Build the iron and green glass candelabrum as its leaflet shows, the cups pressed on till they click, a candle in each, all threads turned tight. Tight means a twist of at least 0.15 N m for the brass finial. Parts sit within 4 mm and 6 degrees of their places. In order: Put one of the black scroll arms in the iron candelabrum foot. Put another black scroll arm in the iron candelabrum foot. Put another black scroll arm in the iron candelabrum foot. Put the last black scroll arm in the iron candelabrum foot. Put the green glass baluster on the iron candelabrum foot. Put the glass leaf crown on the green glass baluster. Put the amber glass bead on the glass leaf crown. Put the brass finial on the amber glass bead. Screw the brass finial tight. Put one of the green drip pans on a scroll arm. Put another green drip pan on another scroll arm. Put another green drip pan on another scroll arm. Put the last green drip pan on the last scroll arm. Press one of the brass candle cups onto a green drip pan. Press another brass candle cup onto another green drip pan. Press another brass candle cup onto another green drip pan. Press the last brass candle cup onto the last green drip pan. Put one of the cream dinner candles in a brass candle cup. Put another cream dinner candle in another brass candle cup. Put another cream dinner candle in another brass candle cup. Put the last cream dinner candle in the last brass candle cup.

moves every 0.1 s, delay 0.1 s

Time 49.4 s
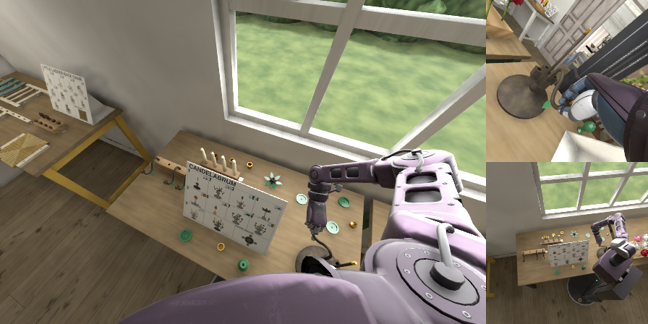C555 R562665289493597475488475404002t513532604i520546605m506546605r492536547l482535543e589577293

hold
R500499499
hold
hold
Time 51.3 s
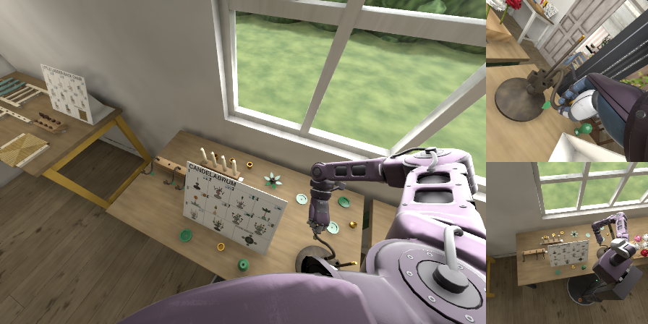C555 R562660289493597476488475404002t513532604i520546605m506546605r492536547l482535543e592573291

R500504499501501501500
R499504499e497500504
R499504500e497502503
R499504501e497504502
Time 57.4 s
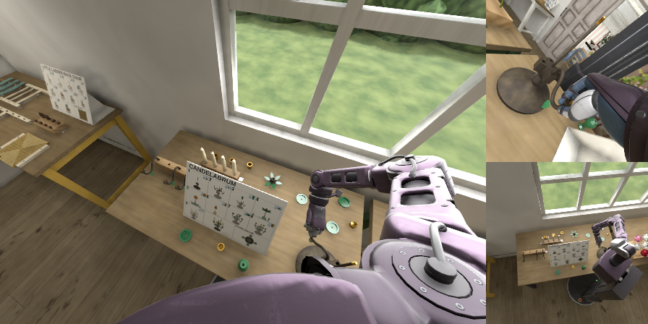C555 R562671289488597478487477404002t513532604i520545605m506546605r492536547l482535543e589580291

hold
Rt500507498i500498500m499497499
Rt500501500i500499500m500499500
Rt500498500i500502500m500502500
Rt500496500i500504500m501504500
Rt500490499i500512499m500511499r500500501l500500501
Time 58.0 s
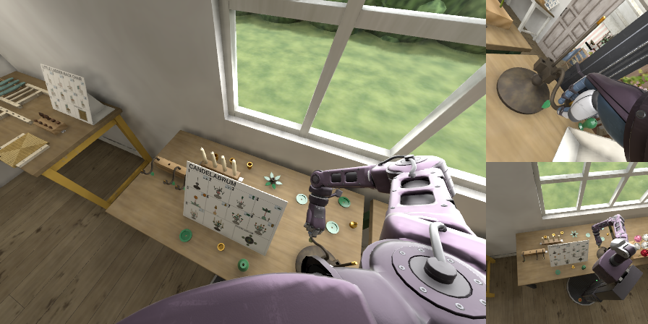C555 R562671289488597478487476404006t513529605i520546606m505548606r492536547l482535543e588580291

Rt500483499i500515499m500516499r500500503l500499503
Rt500488500i499513500m500513500r500499504l500499502
Rt500494500m500507500r500498506l500498504
Rl500500503
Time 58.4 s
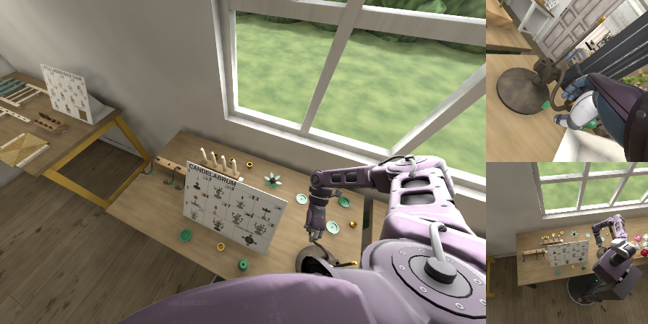C555 R562671289488597478486476404035t513515604i520562605m506563605r492536550l482534545e588580292

Ri500501500
R499496500r500500502l501500501
R499489500l500500501
R499481499l500500501e508485499
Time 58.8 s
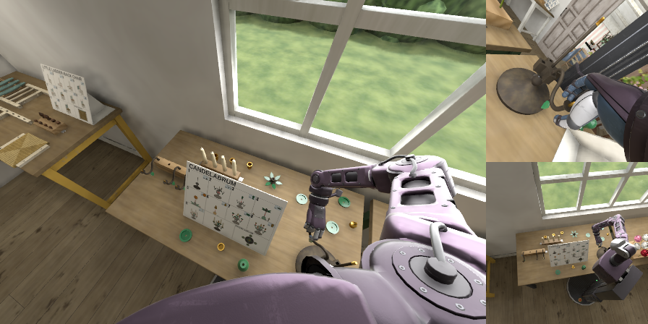C555 R562671289488597478486476404036t513515604i520563605m506564605r492534555l482534548e589580291

R500476499l500500501
R500476499
R499481499
R499488499
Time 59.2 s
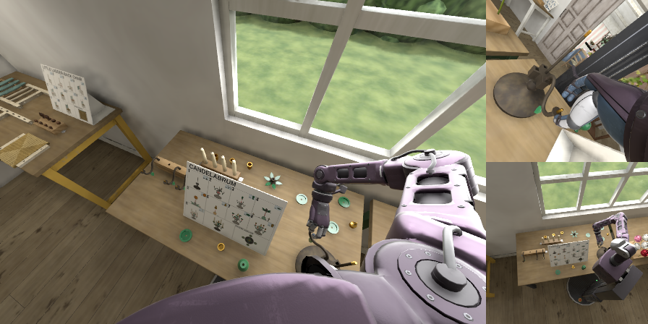C555 R563662289488597478486477404036t513515604i520564605m506564605r492534555l482533549e592574290

hold
hold
hold
R497492495
R494484488
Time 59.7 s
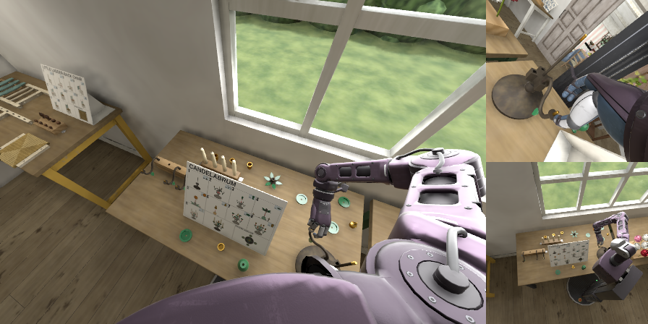C555 R563660289488597478487477404036t513515604i520564605m506564605r492534555l482533549e594572290

R488476477
R484473468
R483474465
R485479468
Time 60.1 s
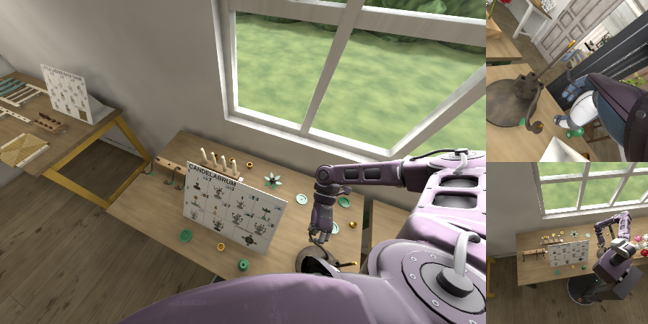C555 R559653281488597478487477404036t513515604i520564605m506564605r492534555l482533549e598568285

R488487475
R492495483
R495499491
R497500496
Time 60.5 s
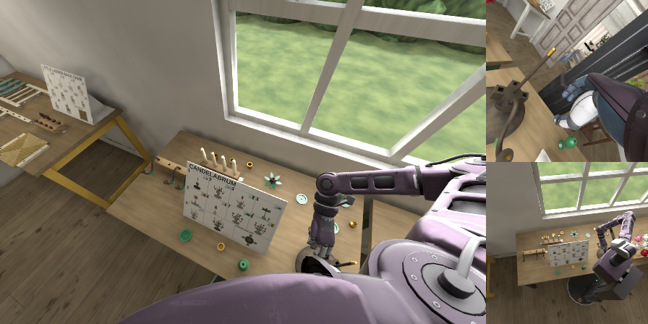C555 R554647272488597479487477404036t513515604i520564605m506564605r492534555l482533549e602566281

hold
hold
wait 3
R499500501
hold
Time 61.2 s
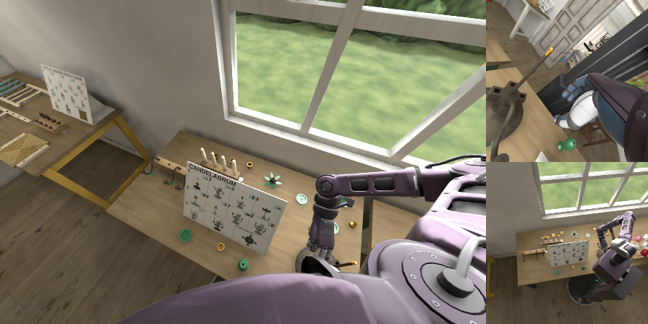C555 R554647271488597478487476404036t513515604i520564605m506564605r492534555l482533549e602566281

hold
R499500500
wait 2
B501502500
B503508501
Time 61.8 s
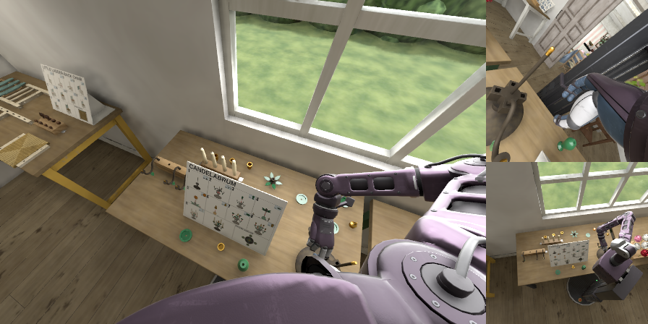C555 R554647271488597478487477404036t513515604i520564605m506564605r492534555l482533549e601566281

B506517502
B510526504
B513535505
B516542506
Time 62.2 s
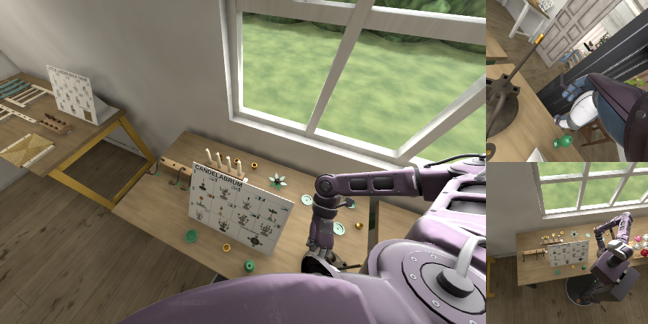C555 R553647271488597478487477404036t513515604i520564605m506564605r492534555l482533549e602566281

B519549506
B521555507
B522561508
B523565508
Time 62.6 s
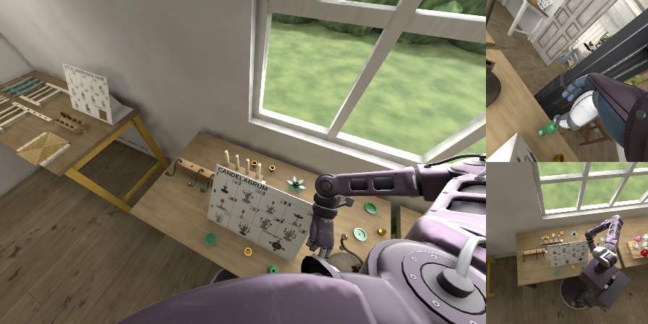C555 R553647271488597478487477404036t513515604i520564605m506564605r492534555l482533549e604566280

B525566508
B525567509
B525566509
B524565509
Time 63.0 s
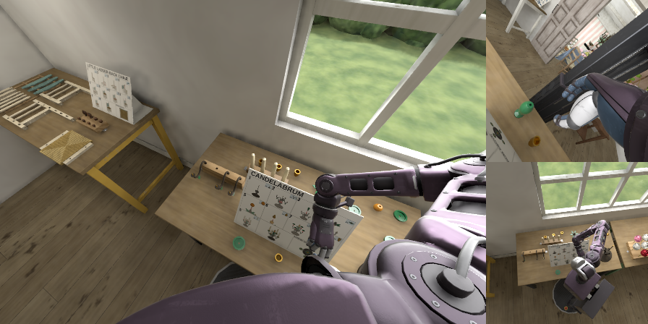C555 R554647271488597478487477404036t513515604i520564605m506564605r492534555l482533549e606566280

B524563508
B522558507
B520553507
B517547506
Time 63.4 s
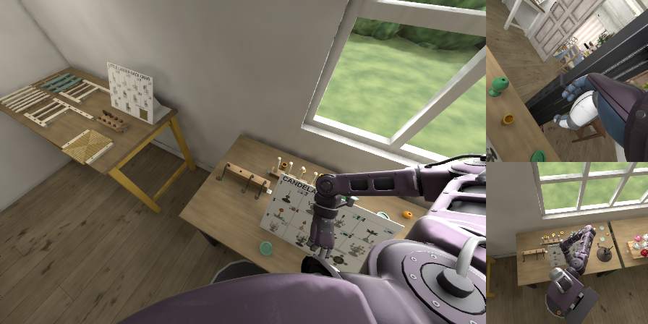C555 R555647271488597478486476404036t513515604i520564605m506564605r492534555l482533549e605566280

B515540505
B512532504
B509523504
B505514502
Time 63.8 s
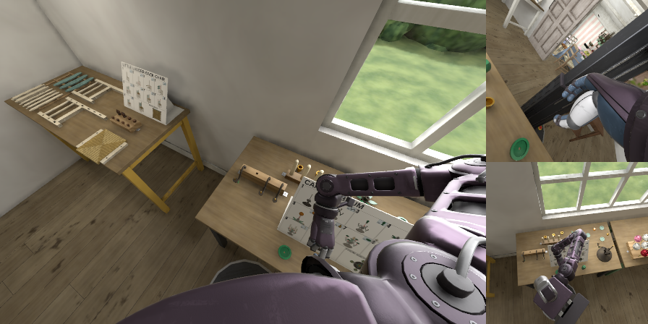C555 R555647271488597478486476404036t513515604i520564605m506564605r492534555l482533549e603566281

B502507501
B503506501
B507511502
B512520502
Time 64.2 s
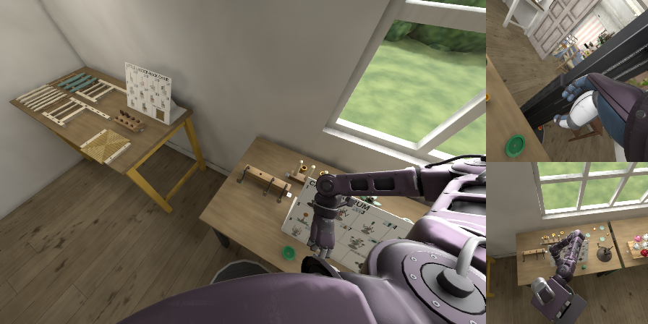C555 R554647271488597478487477404036t513515604i520564605m506564605r492534555l482533549e601566281

B517529503
B522537505
B526544506
B529550507
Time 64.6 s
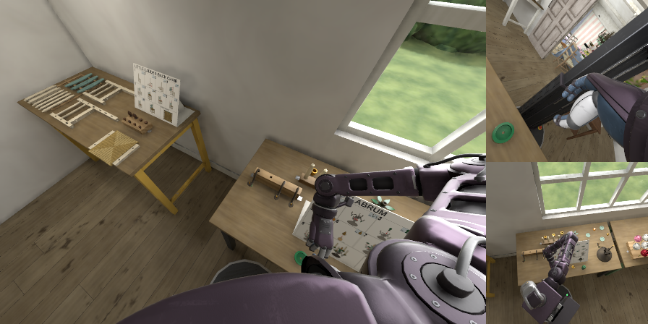C555 R553647271488597478487477404036t513515604i520564605m506564605r492534555l482533549e600566282

B532554508
B534558508
B535560508
B535562508
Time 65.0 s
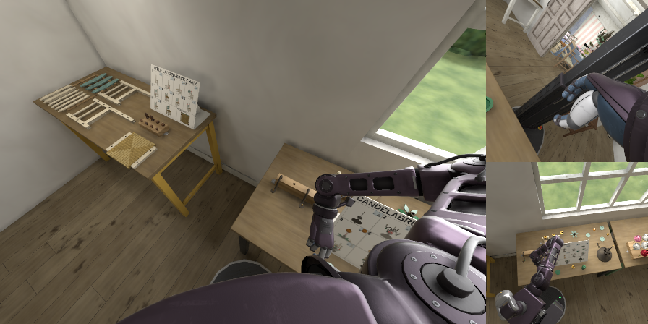C555 R554647271488597478487477404036t513515604i520564605m506564605r492534555l482533549e604566280

B536562509
B535561508
B534557508
B532554507
